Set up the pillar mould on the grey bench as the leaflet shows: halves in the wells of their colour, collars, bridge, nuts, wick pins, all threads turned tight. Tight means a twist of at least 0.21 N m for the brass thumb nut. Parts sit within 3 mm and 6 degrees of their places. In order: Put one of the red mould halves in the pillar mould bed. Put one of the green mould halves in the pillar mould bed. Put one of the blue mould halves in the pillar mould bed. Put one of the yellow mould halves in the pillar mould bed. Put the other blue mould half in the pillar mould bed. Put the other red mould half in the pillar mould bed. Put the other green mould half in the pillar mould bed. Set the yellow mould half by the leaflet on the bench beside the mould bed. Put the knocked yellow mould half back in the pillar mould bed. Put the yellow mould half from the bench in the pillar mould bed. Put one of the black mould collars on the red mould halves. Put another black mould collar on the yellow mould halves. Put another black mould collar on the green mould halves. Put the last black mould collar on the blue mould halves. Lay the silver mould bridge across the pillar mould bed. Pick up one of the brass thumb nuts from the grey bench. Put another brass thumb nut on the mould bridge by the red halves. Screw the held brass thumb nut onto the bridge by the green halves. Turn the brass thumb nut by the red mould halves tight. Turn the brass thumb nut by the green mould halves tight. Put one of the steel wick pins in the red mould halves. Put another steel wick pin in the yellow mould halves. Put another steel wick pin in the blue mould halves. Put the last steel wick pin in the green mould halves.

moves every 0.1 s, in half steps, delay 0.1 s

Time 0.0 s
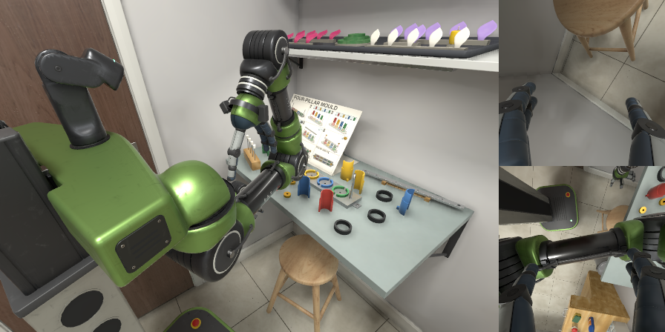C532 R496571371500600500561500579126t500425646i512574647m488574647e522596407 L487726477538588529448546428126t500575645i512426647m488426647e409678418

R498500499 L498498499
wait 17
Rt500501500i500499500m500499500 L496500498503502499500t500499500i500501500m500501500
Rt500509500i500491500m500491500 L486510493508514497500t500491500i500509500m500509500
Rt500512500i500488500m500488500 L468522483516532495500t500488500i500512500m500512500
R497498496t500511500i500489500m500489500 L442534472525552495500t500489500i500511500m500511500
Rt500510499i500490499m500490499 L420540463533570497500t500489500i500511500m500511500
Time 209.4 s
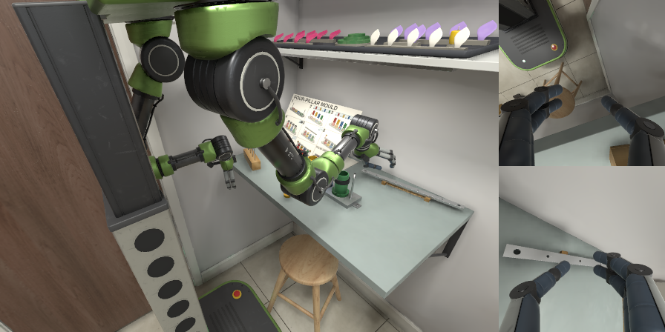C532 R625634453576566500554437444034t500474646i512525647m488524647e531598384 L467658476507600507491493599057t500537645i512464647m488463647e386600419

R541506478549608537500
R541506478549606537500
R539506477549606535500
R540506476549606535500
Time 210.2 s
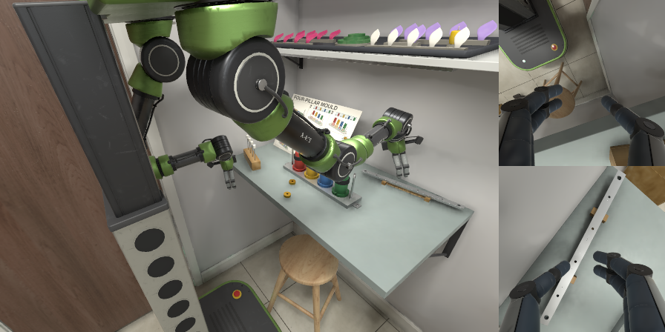C532 R638638445519597482460491409034t500474646i512525647m488524647e551582387 L467658476507600507491493599057t500537645i512464647m488463647e386599419

R526502480535574523500
R520500483527556518500
R511500488517534511500
hold
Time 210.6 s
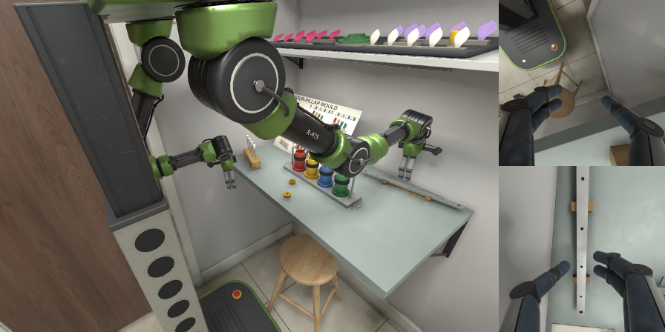C532 R642639442502600497428499431034t500474646i512525647m488524647e555579385 L467658476507599507491493599057t500537645i512464647m488463647e386599419

hold
R498498499
hold
hold
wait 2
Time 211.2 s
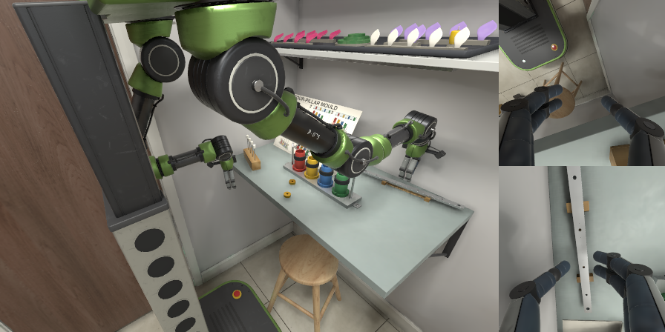C532 R642639442500600499425500434034t500474646i512525647m488524647e555579385 L467658476507600507491493599057t500537645i512464647m488463647e386599419

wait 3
R501514494
R504530488
R504546488
R502552492
R500552496
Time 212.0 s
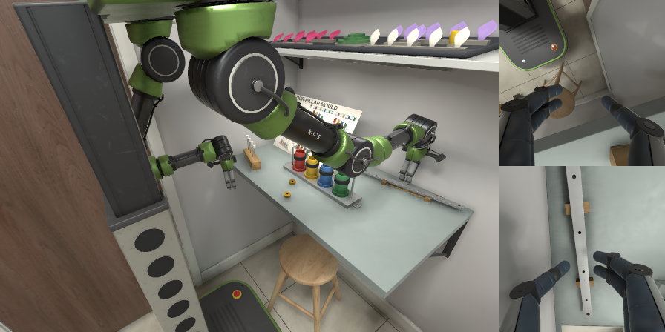C532 R643642441500600499425500434034t500474646i512525647m488524647e556579385 L467658476507600507491493599057t500537645i512464647m488463647e386599419

R499546497
R498530499
R498516499
hold
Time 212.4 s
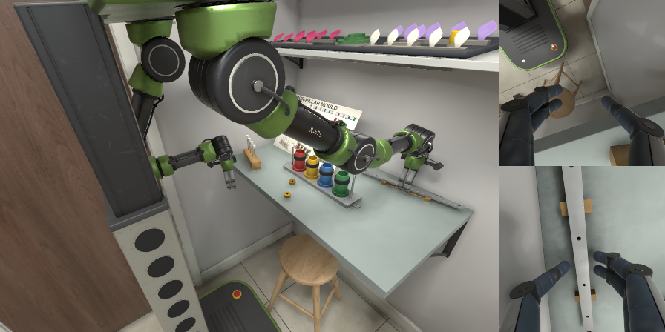C532 R643651440500600499425500434034t500474646i512525647m488524647e557577385 L467658476507600507491493599057t500537645i512464647m488463647e386599419

Rt500504500i500496500m500495500
Rt500505500i500495500m500494500
Rt500505500i500495500
Rt500505500i500495500m500494500
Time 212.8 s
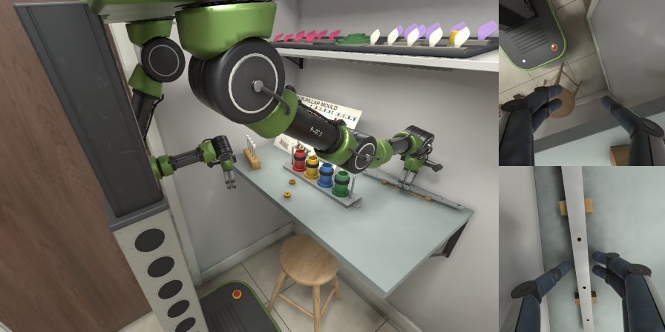C532 R643651440500600499425500434028t500477646i512522647m488521647e557577385 L467658476507600507491493599057t500537645i512464647m488463647e386599419

Rt500505500i500495500m500494500
Rt500505500i500495500m500494500
Rt500505500i500495500m500499499
Rt500500499i500495500
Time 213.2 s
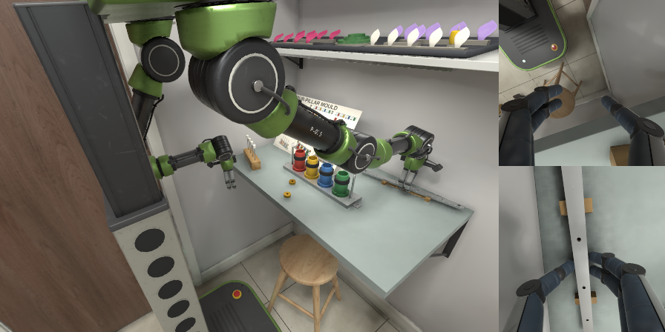C532 R643651440500600499425500434018t500482646i512517647m488516648e557577385 L467658476507600507491493599057t500537645i512464647m488463647e386599419

Rt500510496i500493497m500490496
Rt500519491i500486494m500482493
R498494499t500527487i500480491m500477491
R498482499t500526487
R498468499
